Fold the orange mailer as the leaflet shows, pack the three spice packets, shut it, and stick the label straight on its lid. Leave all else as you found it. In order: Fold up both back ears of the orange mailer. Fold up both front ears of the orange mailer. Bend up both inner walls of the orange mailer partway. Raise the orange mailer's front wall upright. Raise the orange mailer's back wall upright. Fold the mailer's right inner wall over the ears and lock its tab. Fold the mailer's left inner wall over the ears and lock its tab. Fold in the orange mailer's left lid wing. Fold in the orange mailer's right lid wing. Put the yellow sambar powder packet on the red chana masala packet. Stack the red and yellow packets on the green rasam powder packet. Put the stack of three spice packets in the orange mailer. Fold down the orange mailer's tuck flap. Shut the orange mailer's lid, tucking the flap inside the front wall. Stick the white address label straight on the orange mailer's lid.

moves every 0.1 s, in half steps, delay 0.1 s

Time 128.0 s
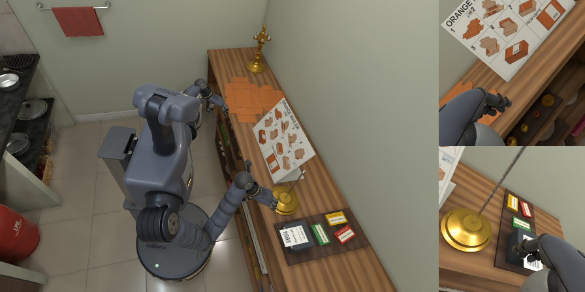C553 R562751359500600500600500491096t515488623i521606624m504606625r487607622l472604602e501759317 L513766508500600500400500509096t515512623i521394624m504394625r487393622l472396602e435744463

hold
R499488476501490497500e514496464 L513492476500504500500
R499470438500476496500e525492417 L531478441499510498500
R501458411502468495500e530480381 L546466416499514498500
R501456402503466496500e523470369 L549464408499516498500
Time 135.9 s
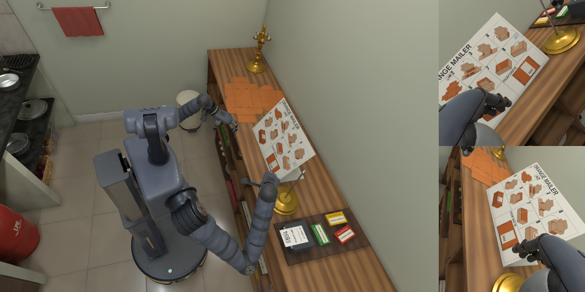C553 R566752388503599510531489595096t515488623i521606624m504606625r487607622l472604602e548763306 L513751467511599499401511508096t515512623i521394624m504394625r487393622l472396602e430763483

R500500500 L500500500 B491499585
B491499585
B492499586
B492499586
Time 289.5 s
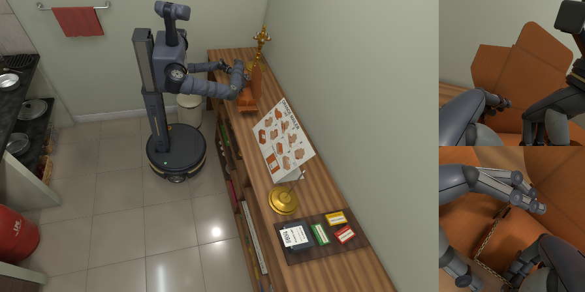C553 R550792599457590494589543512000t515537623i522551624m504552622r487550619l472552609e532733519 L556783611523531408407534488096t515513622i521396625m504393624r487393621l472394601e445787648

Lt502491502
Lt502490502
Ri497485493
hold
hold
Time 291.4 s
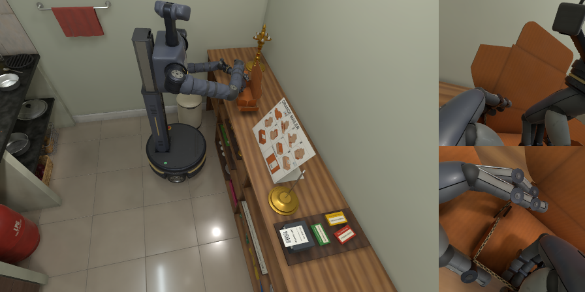C553 R549793599455589493588545512011t515531623i521557624m504558622r488555620l472558609e531734520 L556783611523531408407534488094t517504624i521395624m504393624r487392621l472394601e445787648

R502500499t500479501i500522501m500516503l500520500
Ri500513500m500513502r500512501 Lt500499500
Rt500497500i500504500m500507501r499507500l501507499 Lt501496501
Rt500503500 Lt501493502
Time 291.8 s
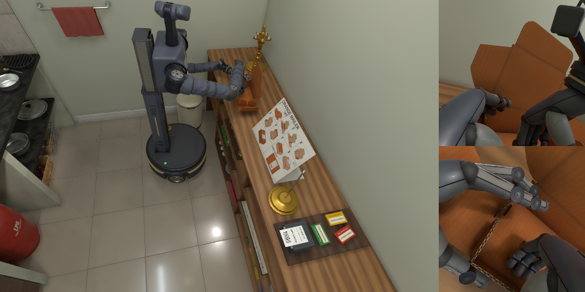C553 R549793599455589493588545512049t515512624i521577625m504574625r488573621l472577609e531734520 L556783611523531408407534488096t517505624i521395624m504393624r487392621l472394601e445787648

Rt500505500r500504500l501502500 Lt501489502
hold
hold
R500498500
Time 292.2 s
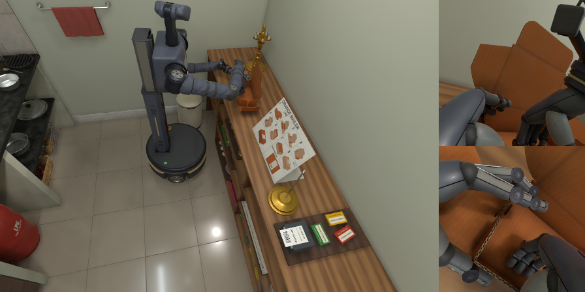C553 R550793599455589493588545512045t515517624i521577625m504576625r488577621l473580609e531734520 L556783611522531408407534489090t519499625i521395624m504393624r487392621l472394601e445787648

R500496500
R502496499
R503496501m500501500
R501488502
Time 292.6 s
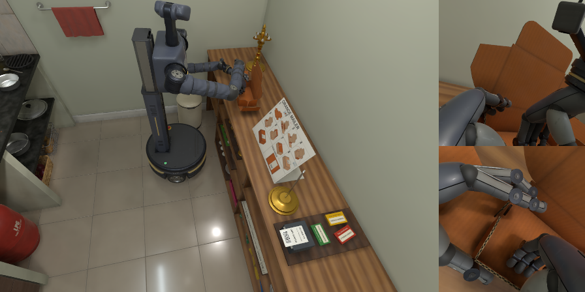C553 R550792599455589493588545512045t515517624i521577625m504576625r488577621l473580609e531733520 L556783611522531408407534489090t519499625i521395624m504393624r487392621l472394601e445787648

R500468500
R503446492501500497500
R507430477501500493500
R510428455501502488500e514458447
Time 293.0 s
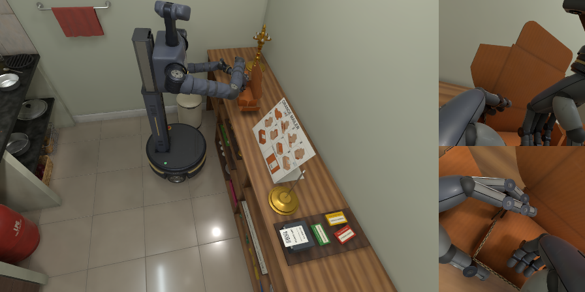C553 R550784598456590494589544512045t515517624i521577625m504577625r488577621l473580609e533729517 L556783611522531408407534489090t519499625i521395624m504393624r487392621l472394601e445787648

R514438431504504480500 L501502502499500503500
R518454414507504477500
R520468404509502478500
R520480399512502479500
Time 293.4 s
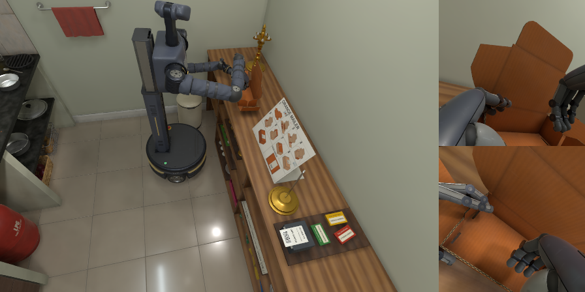C553 R554772582470596498595530511045t515517624i521577625m504577625r488577621l473580609e534723496 L556783612522531407406534489090t519499626i521395624m504393624r487392621l472394601e445787648

R520486399514502478500e471498374
R518490398516502477500e458500376 L502504499
R518492398516502479500e446502379
R520498399515502481500
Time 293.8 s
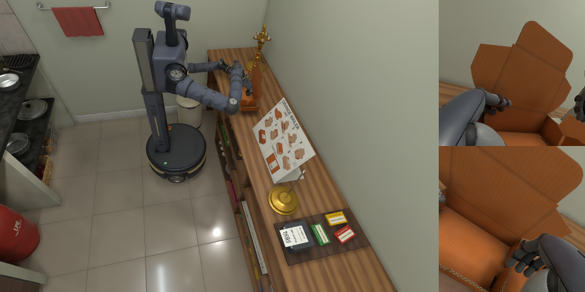C553 R558769561487599510599511512045t515517624i521577625m504577625r488577621l473580609e525723469 L556783611522531407406534489090t519499626i521395624m504393624r487392621l472394601e445787648

R523508400517502485500
R525522404517502490500
R526536407516502497500
R525552417516500501500
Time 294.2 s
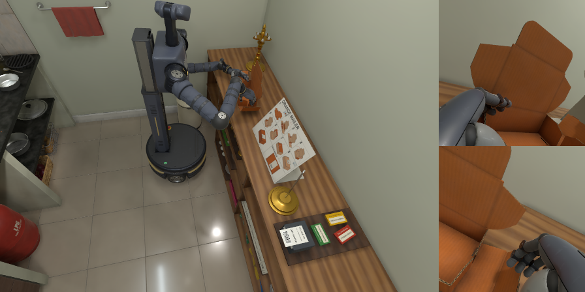C553 R564771540498598522599500511045t515517624i521577625m504577625r488577621l473580609e509726449 L556783611522531408407534489089t518498626i521395624m504393624r487392621l472394601e445787648

R518568431519500502500e439508452
R509574454519500502500
R499570480514500502500
R493552499510500502500
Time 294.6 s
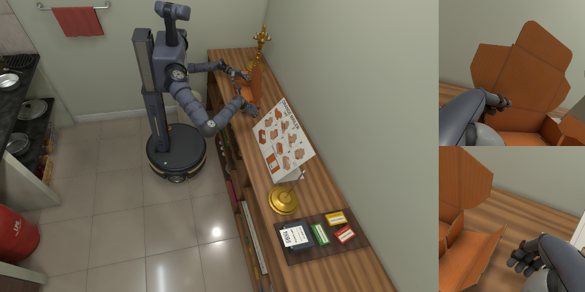C553 R566787527496593535599500511045t515517624i521577625m504577625r488577621l473580609e499729441 L556783611522531408406534489089t518498626i521395624m504393624r487392621l472394601e445787648

R495526504
hold
hold
hold
